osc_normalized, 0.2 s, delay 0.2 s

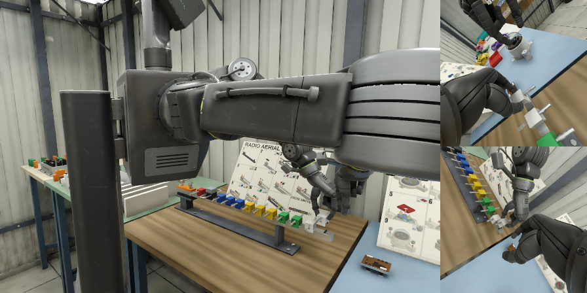R 413 -251 214, 0 0 -100, 64 77 0, 20, tips 12 17 105, 12 62 105, 6 36 62, -8 34 55, -18 33 49. L 463 -158 144, -1 0 -100, -37 93 0, 11, tips 12 -22 104, 13 -53 105, 6 -38 53, -8 -34 48, -18 -34 43. Base. Camera -86 -640 454, 42 89 -17, 90 -43 -1

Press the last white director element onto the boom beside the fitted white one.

[0.001, 0.004, 0.001, 0.000, 0.000, 0.000, 0.52, 0.000, 0.000, 0.000, 0.000, 0.000, 0.000, 0.000, 0.000, 0.000, 0.000, 0.000, 0.000, 0.000, 0.000, 0.000, 0.001, 0.007, -0.006, -0.005, -0.001, 0.012, 1.00, 0.000, 0.000, 0.000, 0.000, 0.000, 0.000, 0.000, 0.000, 0.000, 0.000, 0.000, 0.000, 0.000, 0.000, 0.000, 0.000, 0.000, 0.000]
